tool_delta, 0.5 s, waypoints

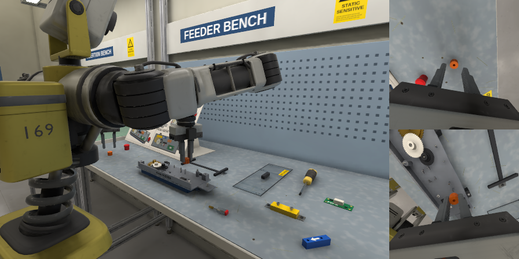R -30 253 742, 0 100 -1, 84 0 55, 20. L -428 293 1045, 0 100 0, -95 0 -31, 38. Base. Camera 343, 0 20 98, 100 0 0

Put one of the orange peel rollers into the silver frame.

R506498520499501500480 L500500500 B500500500
